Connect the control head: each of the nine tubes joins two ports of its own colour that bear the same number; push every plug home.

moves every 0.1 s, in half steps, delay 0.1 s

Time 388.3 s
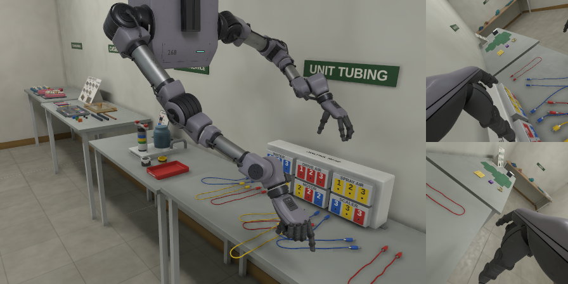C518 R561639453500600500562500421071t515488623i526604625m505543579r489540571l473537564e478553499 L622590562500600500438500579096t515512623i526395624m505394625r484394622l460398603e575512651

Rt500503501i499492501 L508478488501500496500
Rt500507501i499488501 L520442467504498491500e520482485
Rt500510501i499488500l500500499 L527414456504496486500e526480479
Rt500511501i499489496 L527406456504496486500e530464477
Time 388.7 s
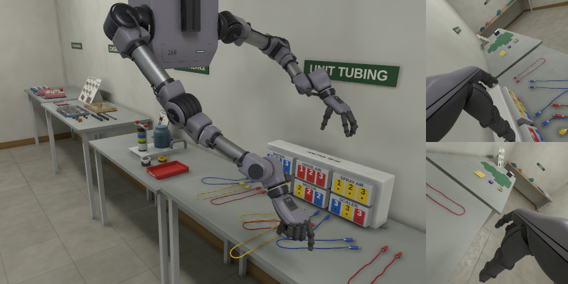C518 R562639453500600500562500421062t515493624i525595626m505544574r489540567l473537560e478553499 L625583558504600501437502578096t515512623i526395624m505394625r484394622l460398603e577509650

Rt500510498i499489491 L525404463506494484500e521486480
Rt500511493i499490487 L521402468506494484500e514502483
Rt500511489i499491488 L513402473506494484500e510504485
Rt500510486i499491493 L515398481506494484500e511504483
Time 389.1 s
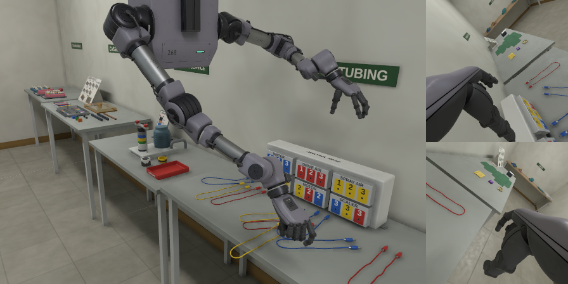C518 R561639453500600500562500421040t515507621i524580615m505544574r489540566l473538560e478553500 L630563551515599505435506576096t515512623i526395624m505394625r484394622l460398603e581507646

Rt500510490i499490497 L511398488506492484500e507516483
Rt500510494i499490499 L506396492505492482500e510506485
Rt500511498i499495500 L501398498505492482500e514496486
Rt500510499i499495500 L499398504507490483500e512474489
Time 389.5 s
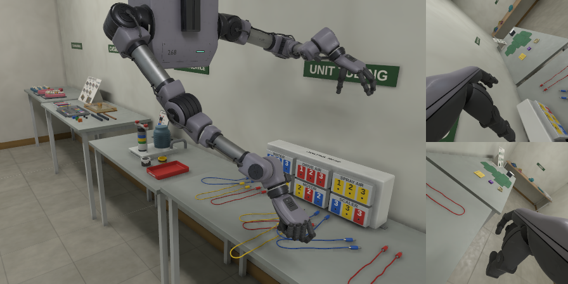C518 R561639452500600500562500421021t515519609i523568610m505544574r489540566l473538560e478553499 L632541549526596510432511572096t515512623i526395624m505394625r484394622l460398603e583508642

Rt500505500i500499500 L498424506503492488500e513466492
Rt501505498i499491496m500500498r500500498l500500499 L499462504
Rt500495500i500498500m500499500r500500499l500500501
Rt500498500i500498500m500500501l500500501
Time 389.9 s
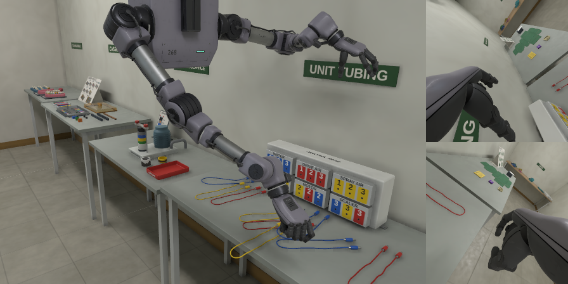C518 R562639453500600500562500421010t516528608i522562608m505544573r489540566l473538559e478553499 L632528550532594513429515569096t515512623i526395624m505394625r484394622l460398603e586504641

Rt500501501i500502502m500500501r500500501l500500501
hold
Rt500504500l500500499
R499500497498502499500t501511496i499489495m500500498r500500499l500500498
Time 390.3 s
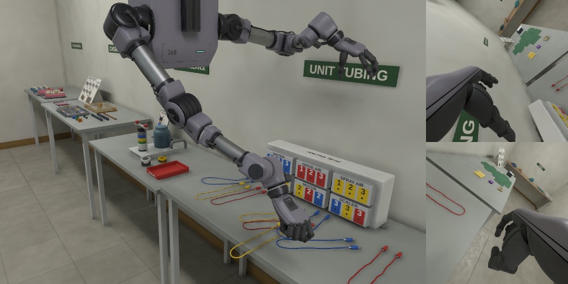C518 R561639453500600500562500421010t516528608i522563610m505544574r489540566l473538560e478553499 L632529550532594513429514569096t515512623i526395624m505394625r484394622l460398603e586505640

R498498489498504496500t500502500i500499500m500500499r500501500l500500499
R496498481494506494500i500502501m500500501r500501500
R494496469493508493500t499496502m500500501r500500501l500500501
R494494462491512489500
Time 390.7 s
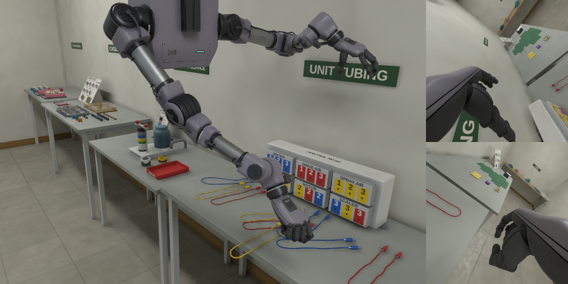C518 R561639450503600497559496420006t516531608i522562609m505543574r489541566l473538559e477553499 L632529550532594513429514569096t515512623i526395624m505394625r484394622l460398603e585505640

R491488453488514485500
R489486449486516481500
R486484442484516477500
R487478436482516473500
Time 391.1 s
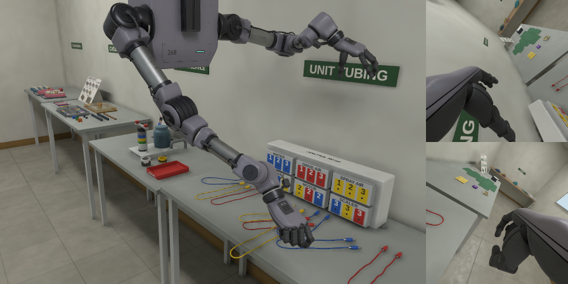C518 R560636440514598488550483415008t515530609i522563610m505544574r489540567l473538560e475555499 L632529550532594513429514569096t515512623i526395624m505394625r484394622l460398603e585505640

R482474433481514471500
R481468434482512469500
R479464435482510466500
R479458438481506463500
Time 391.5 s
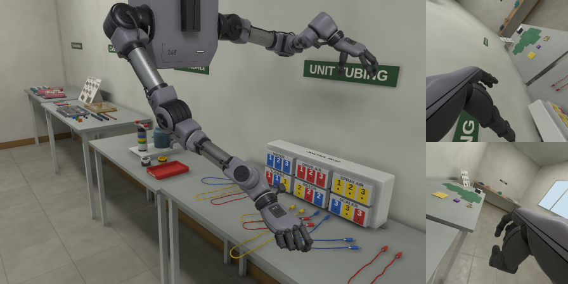C518 R557630426532591474536463414008t515530609i522563610m505544574r489540567l473538560e470558497 L632529550532594513429514569096t515512623i526395624m505394625r484394622l460398603e585506640

R477454441483502460500
R474452449487496462500
R473450458490492462500
R469452467494486462500 Le502476504
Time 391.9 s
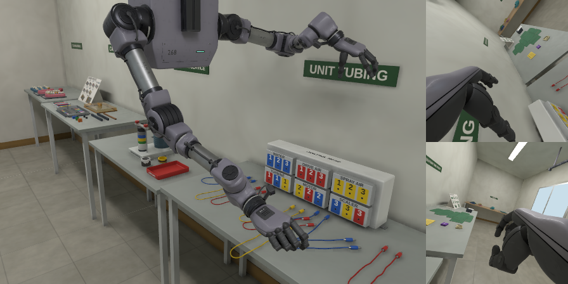C518 R553620414555576465524446419008t515530609i522563610m505544574r489540567l473538560e464560496 L632529550532594513429515569096t515512623i526395624m505394625r484394622l460398603e585506640

R468454476497482464500e461516498
R463458483504476469500e460516499
R461464493510472475500
R457472500515472481500
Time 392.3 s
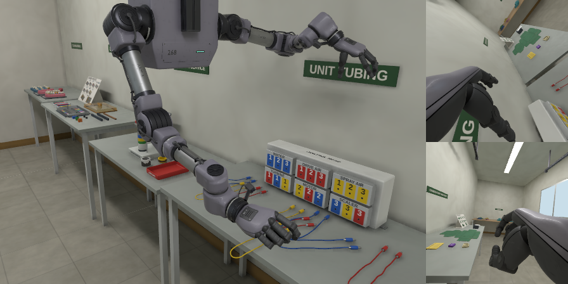C518 R547611410576561475522441422008t515530609i522563610m505544574r489540567l473538560e455564495 L632529550532594513429514569096t515512623i526395624m505394625r484394622l460398603e586505640

R452482506522472488500
R443490510527472496500
R437496511531476504500
R430504511538480511500
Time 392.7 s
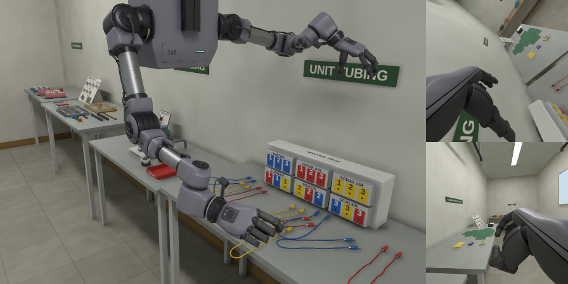C518 R537607412582558500534452420008t515530609i522563610m505544574r489540567l473538560e446566494 L632529550532594513429514569096t515512623i526395624m505394625r484394622l460398603e585506640

R422510508541486518500
R416512504544494525500
R411514500543504529500
R405512494543512533500
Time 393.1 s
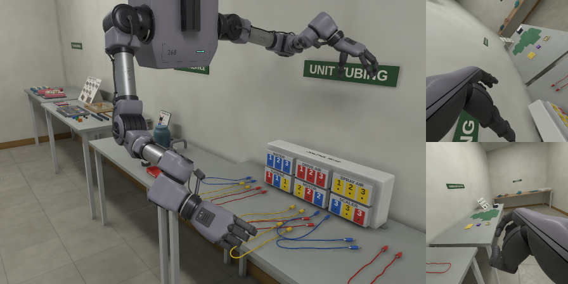C518 R520610414572565525546482413008t515530609i522563610m505544574r489540567l473538560e436568493 L632529550532594513429514569096t515512623i526395624m505394625r484394622l460398603e585506640

R399510490542520538500
R395504485539530538500
R392500481534540539500
R391494480528546538500
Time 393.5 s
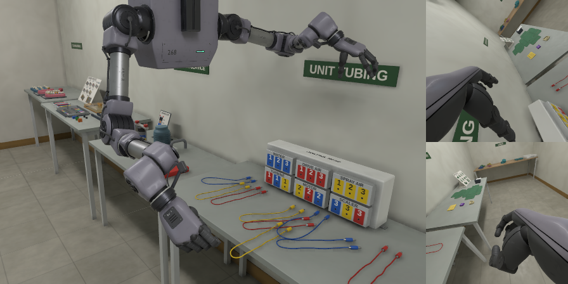C518 R498612413559574533530518406008t515530609i522563610m505544574r489540567l473538560e426568493 L632529550532594513429514569096t515512623i526395624m505394625r484394622l460398603e585506640

R393488476522550536500
R396480476517554533500
R399474475512556529500
R400466476505560528500
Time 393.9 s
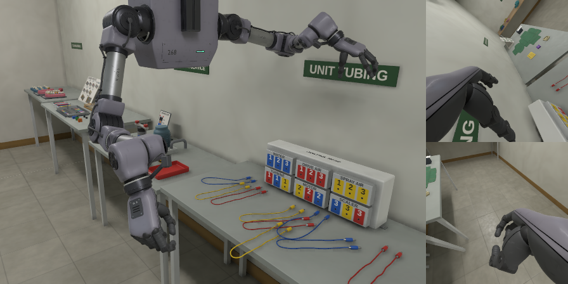C518 R475609408550583524488535407008t515530609i522563610m505544574r489540567l473538560e417567493 L632529550532594513429514569096t515512623i526395624m505394625r484394622l460398603e585506640

R406462478499558523500
R414458481494556520500
R419456481491554518500
R425454486487552515500
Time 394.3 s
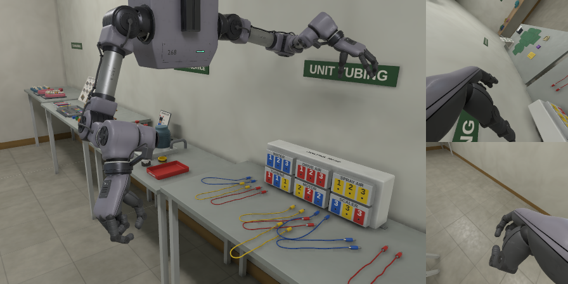C518 R456601402542591504447528420008t515530609i522563610m505544574r489540567l473538560e410566492 L632529550532594513429514569096t515512623i526395624m505394625r484394622l460398603e585506640

R433454489487548513500
R442458493486542510500
R450460495486536507500
R458466498487532506500
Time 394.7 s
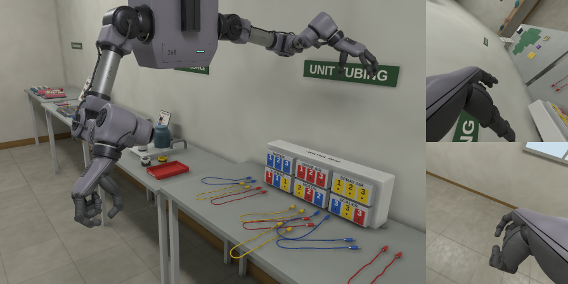C518 R442592399532593482421516440008t515530609i522563610m505544574r489540567l473538560e406565492 L632529550532594513429515569096t515512623i526395624m505394625r484394622l460398603e585506640

R465468498488526504500
R472474498491520503500
R479482498493516503500
R488490499496510502500
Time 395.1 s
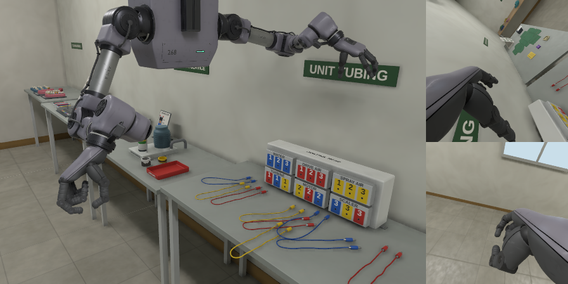C518 R434585399526592469412509454008t515530609i522563610m505544574r489540567l473538560e402564492 L632529550532594513429514569096t515512623i526395624m505394625r484394622l460398603e585506640

R497496501497504501500
hold
R500500500
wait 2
B498499505
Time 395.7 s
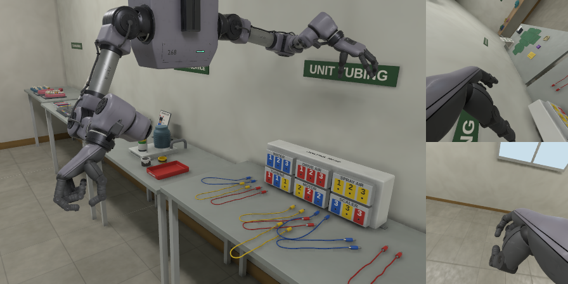C518 R433584399524591467410508457008t515530609i522563610m505544574r489540567l473538560e402564492 L632529550532594513429514569096t515512623i526395624m505394625r484394622l460398603e585506640

B493496516
B487491532
B481487547
B476483559
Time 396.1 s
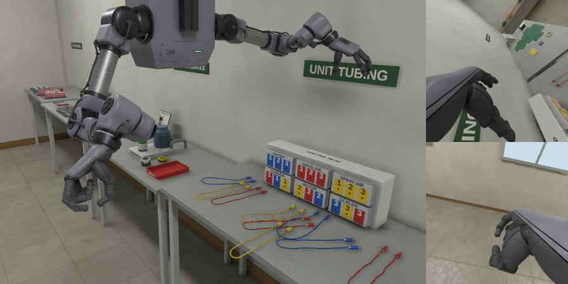C518 R440584398526591469413508451008t515530609i522563610m505544574r489540567l473538560e403564490 L629529561531594515425514565096t515512623i526395624m505394625r484394622l460398603e579506646

B472481568
B470479573
B469478576
B469478576
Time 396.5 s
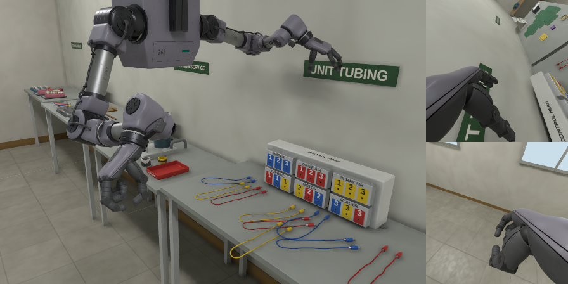C518 R460584400532591474424508435008t515530609i522563610m505544574r489540567l473538560e406564484 L614529597528594521414515549096t515512623i526395624m505394625r484394622l460398603e550506669

B472480570
B475482564
B479485553
B484489538
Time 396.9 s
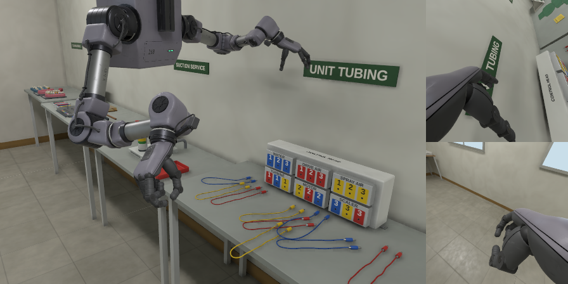C518 R479584406536591481438508422008t515530609i522563610m505544574r489540567l473538560e410564477 L591529629523594526406515532096t515512623i526395624m505394625r484394622l460398603e513506688

B490494523
B496498510
B499500507
L500500500502500501500 B500501512
